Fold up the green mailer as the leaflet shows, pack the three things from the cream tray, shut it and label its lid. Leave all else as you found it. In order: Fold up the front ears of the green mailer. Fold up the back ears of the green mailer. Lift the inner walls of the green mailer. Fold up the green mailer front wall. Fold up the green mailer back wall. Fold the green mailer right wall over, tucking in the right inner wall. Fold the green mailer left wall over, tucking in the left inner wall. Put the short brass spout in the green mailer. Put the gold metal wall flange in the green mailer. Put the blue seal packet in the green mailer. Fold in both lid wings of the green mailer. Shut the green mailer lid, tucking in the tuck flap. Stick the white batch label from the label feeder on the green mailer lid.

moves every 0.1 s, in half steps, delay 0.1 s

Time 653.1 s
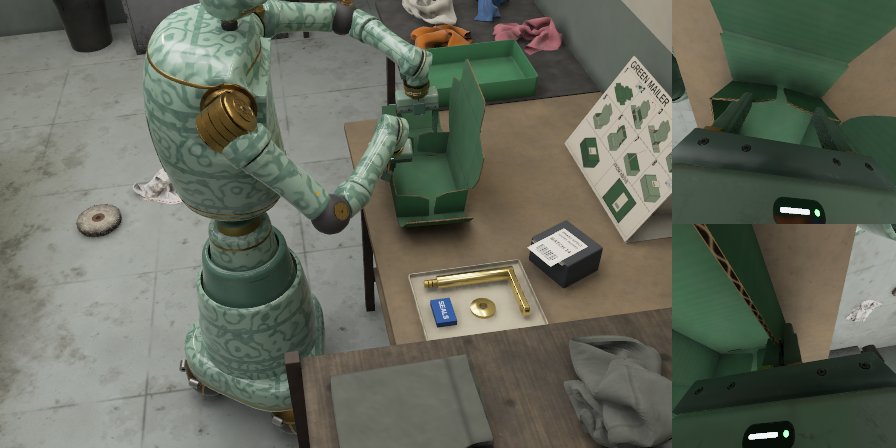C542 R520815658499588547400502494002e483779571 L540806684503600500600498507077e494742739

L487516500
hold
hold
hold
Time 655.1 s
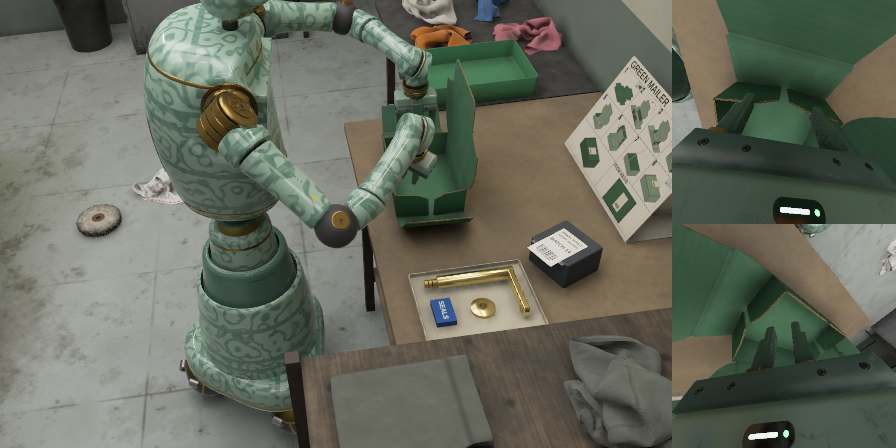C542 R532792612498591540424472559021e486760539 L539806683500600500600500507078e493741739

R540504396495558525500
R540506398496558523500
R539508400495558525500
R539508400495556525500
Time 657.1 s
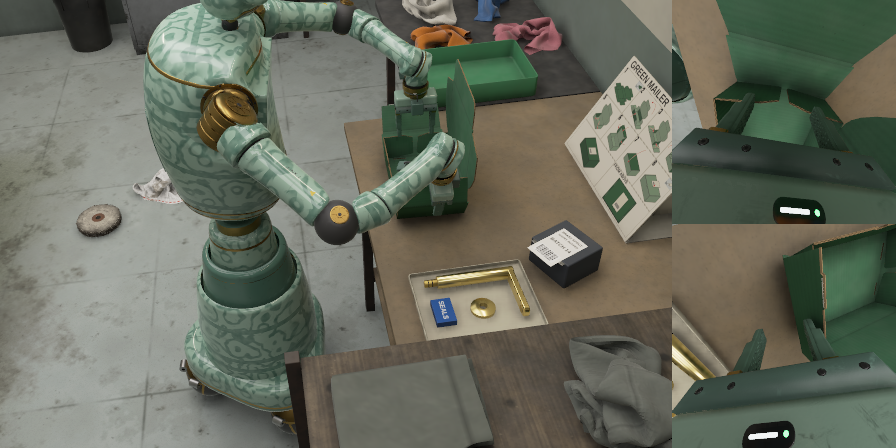C542 R544795602498593537493463593070e489754538 L539806683500600500600500507078e494741739

R494518589498500499500
R494538579494500498500
R496554561492500491485e504536548
R499562536491500480500e487544528
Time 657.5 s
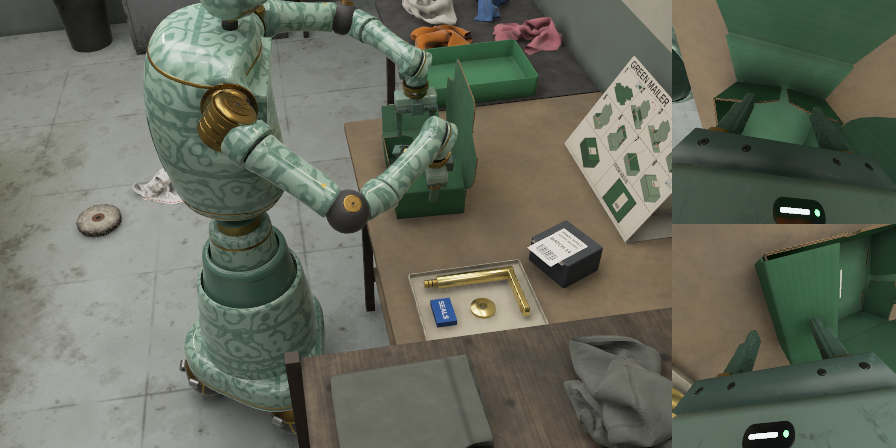C542 R544799618499594534492466594070e493756547 L539806683500600500600500507078e494741739

R503556515485502472500e481538513
R503544503476504470500e488524511
R504536501469506469490e494518516
R508536499464508465500
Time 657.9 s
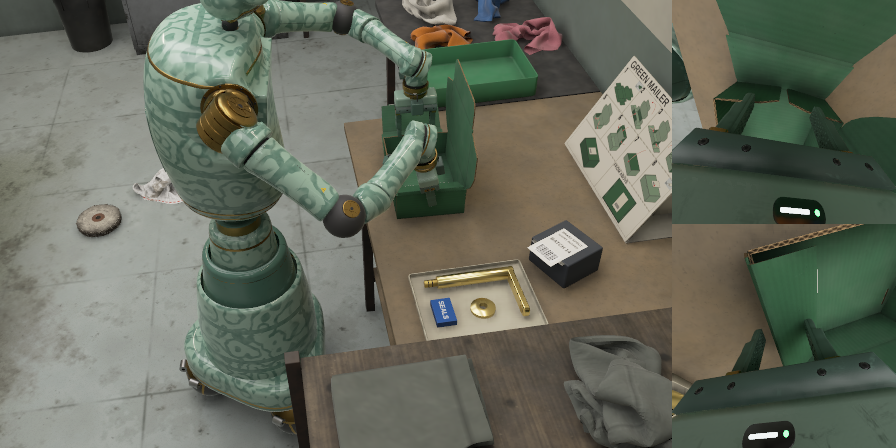C542 R544809621518596522489479597045e491763551 L539806683500600500600500507078e494742739

R511534496468510466500
R509528495480506471500
R509520492491504477500
R509516492497502482500
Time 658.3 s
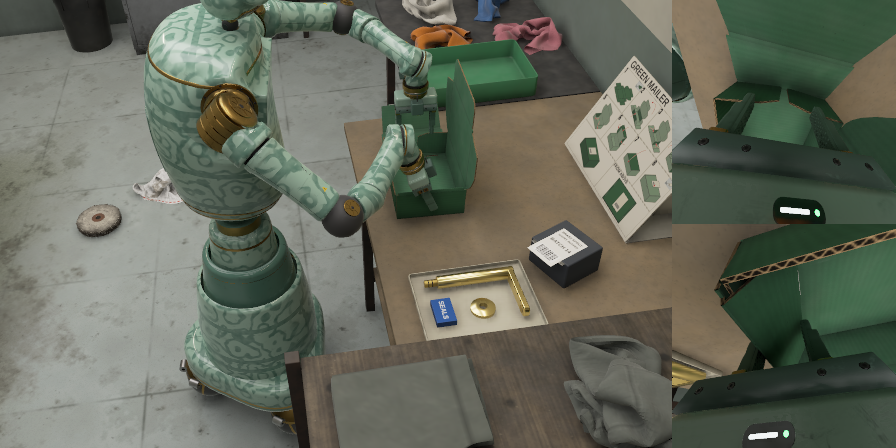C542 R546815621540592504492499600045e490767555 L539806683500600499600500507078e494742739

R508512491499500486492
R504506485501498490500
R503502481499500494485
R503500484
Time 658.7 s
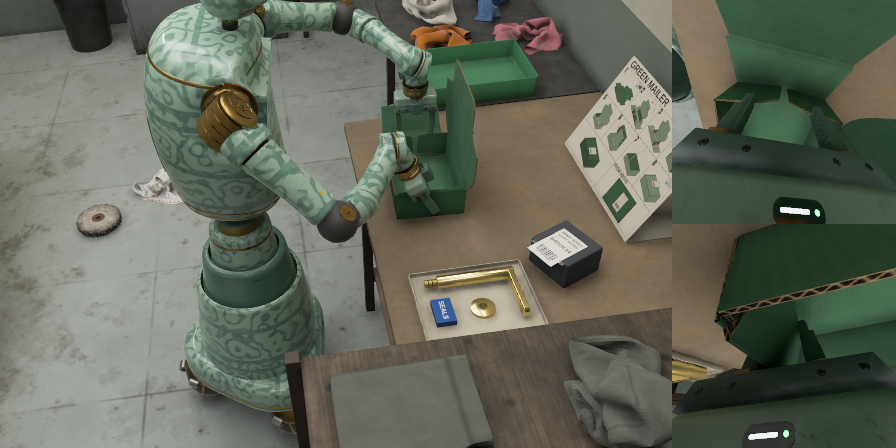C542 R547817619548587504492500600028e487769553 L538806683500600499600500507078e494742739

R503498490497500500490
R505500491497500500490
R503500497500500500490
hold
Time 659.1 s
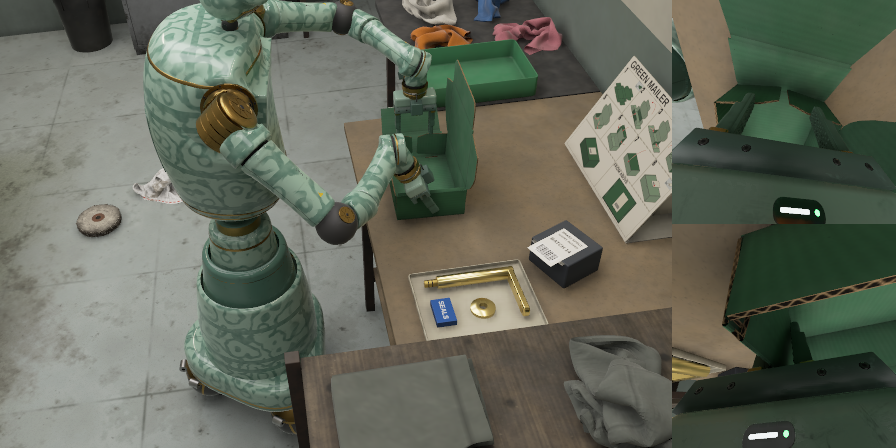C542 R547817617549587503492501600014e487769552 L538806683500600499600500507078e493742739

hold
hold
R500500503499500502496
hold
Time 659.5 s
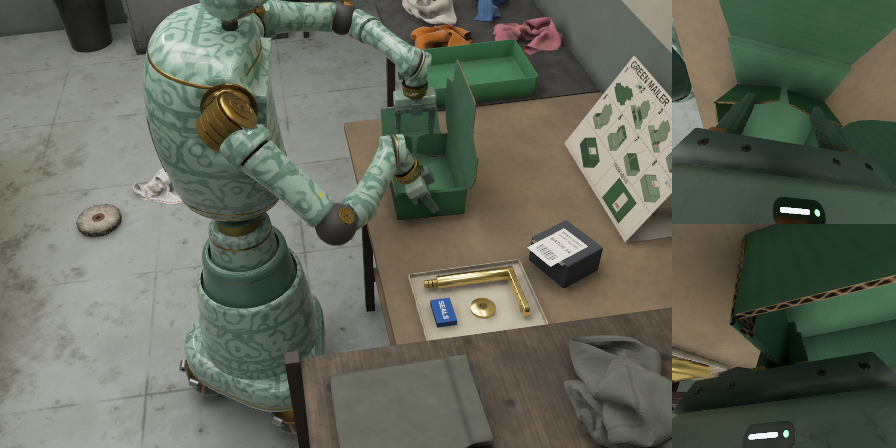C542 R547817617549587504492500600011e487769551 L538806683500600499600500507078e493742739

hold
hold
hold
hold
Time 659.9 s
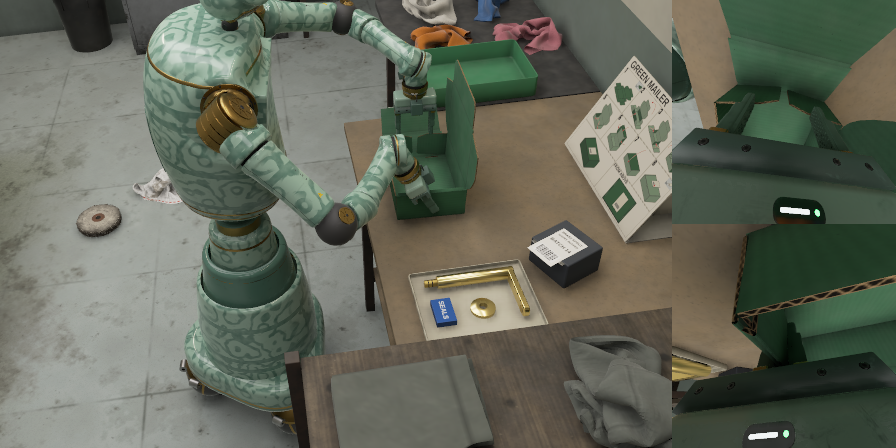C542 R547817617549587503492500600010e487769551 L538806683500600499600500507078e493742739

hold
hold
R501502506500502500496
R501512506500502500509
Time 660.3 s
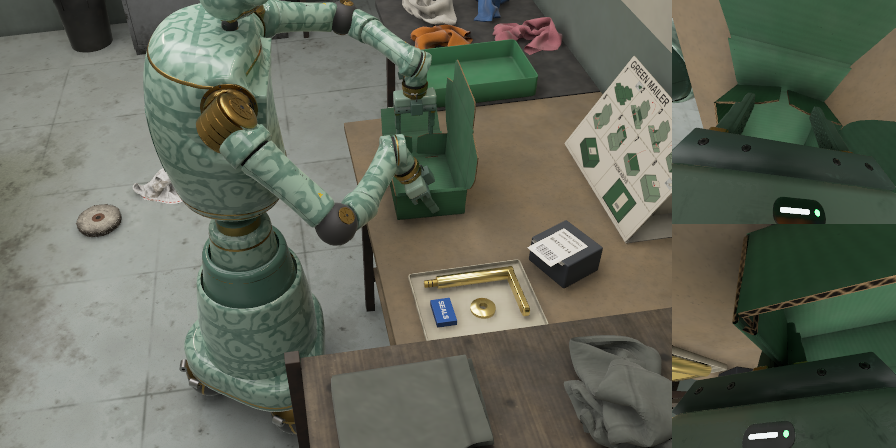C542 R547817617549587503492501600010e487769551 L538806683500600499600500507078e493742739

R501524506500500500497
R499532504500500500497
R499538504
R499538504499502502500
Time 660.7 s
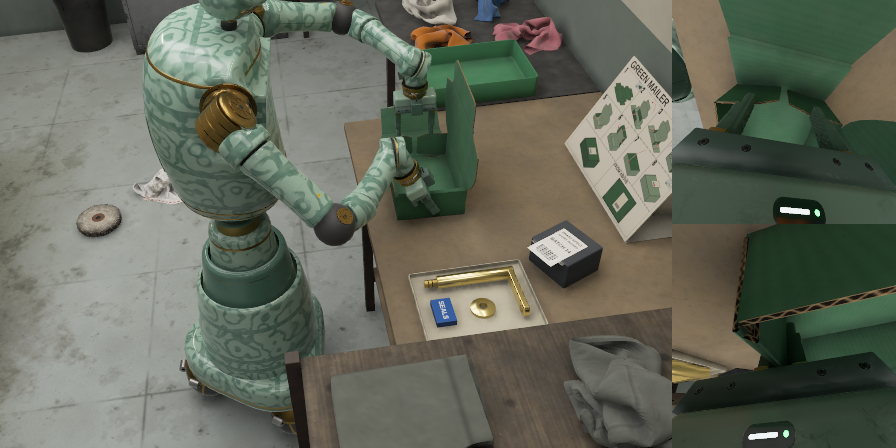C542 R547818617549587504492500600009e486769551 L538806683500600499600500507078e494742739

hold
hold
hold
hold
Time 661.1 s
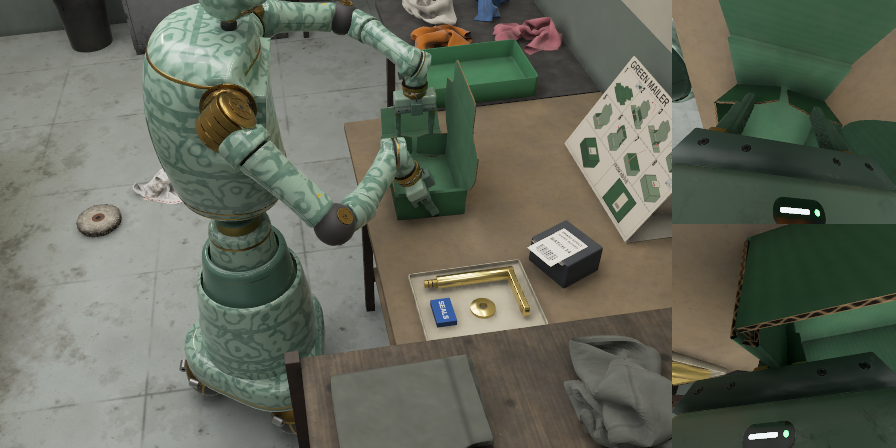C542 R547819617548588504492500600009e486769552 L538806683500600499600500507078e494742739

hold
hold
R501530506500500497521
hold
